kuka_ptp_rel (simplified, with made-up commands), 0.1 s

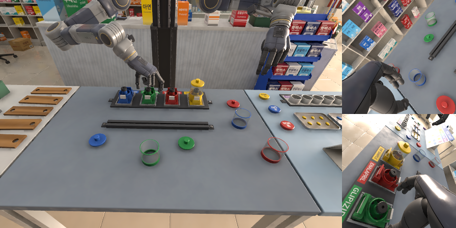R joints 50 64 -92 110 79 -63 -25, 380 -51 92, -1 0 -100, 16 99 0, 79, tips 15 -1 124, 24 92 125, 6 94 125, -10 41 66, -21 39 60. L joints 95 87 -82 107 96 -62 -10, 425 373 203, 0 0 -100, -93 36 0, 29, tips 15 -25 125, 23 -69 126, 6 -69 125, -10 -40 66, -21 -39 60. Torso joints 566. Base. Camera 982 36 445, -77 1 -64, 0 100 2

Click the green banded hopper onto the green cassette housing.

R: PTP_REL {A1 -2.43, A2 0.32, A3 1.33, A4 -3.97, A5 -0.52, A6 0.84, A7 0.77}
R: GRIP(74.2)
R: SET_thumb({thumb_x 0.2, thumb_y 6.3, thumb_z 0.3})
R: SET_index({index_x 0.0, index_y -3.6, index_z -0.4})
R: SET_middle({middle_x -0.8, middle_y -3.2, middle_z 0.0})
R: SET_ring({ring_x 0.0, ring_y 0.0, ring_z -0.9})
R: SET_little({little_x -0.4, little_y 0.0, little_z -1.2})
L: PTP_REL {A1 0.07, A2 -0.24, A3 -0.29, A4 0.07, A5 -0.27, A6 0.21, A7 -0.06}
SET_torso({t1 2.2})
